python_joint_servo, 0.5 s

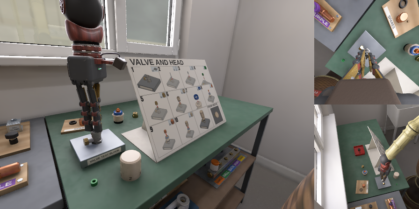R joints 21 24 34 90 0 32 -44, 553 -202 865, 0 0 -100, 38 -93 0, 10. Torso joints 249. Base. Camera 241 48 1046, 42 -85 -31, -89 -45 4
arm.servo_j([0.371, 0.411, 0.589, 1.577, 0.002, 0.563, -0.762])
arm.gripper.move(0.010)
torso.move(0.249)
base.move(0.000, 0.000, 0.000)

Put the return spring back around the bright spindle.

arm.servo_j([0.371, 0.411, 0.588, 1.576, 0.003, 0.565, -0.754])
arm.gripper.move(0.025)
